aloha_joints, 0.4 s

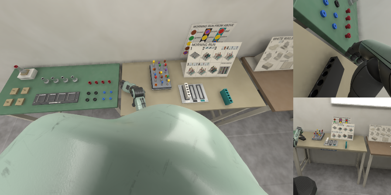R joints -39 -4 110 16 -60 -64, 449 344 52, 51 2 -86, -1 100 2, 115, tips 17 -27 138, 28 139 140, 5 140 140, -16 141 136. Torso joints 745. Base. Camera 86 27 853, 39 19 -90, 44 -90 0
[-0.675, -0.078, 1.924, 0.271, -1.053, -1.119, 1.00, 0.017, -0.027, 0.138, 0.028, 0.139, 0.140, 0.005, 0.140, 0.140, -0.016, 0.141, 0.136, 0.745, 0.000, 0.000, 0.000]

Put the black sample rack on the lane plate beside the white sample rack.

[-0.675, -0.087, 1.848, 0.287, -0.970, -1.148, 1.00, 0.020, -0.028, 0.138, 0.028, 0.140, 0.139, 0.005, 0.140, 0.140, -0.016, 0.142, 0.135, 0.745, 0.000, 0.000, 0.000]
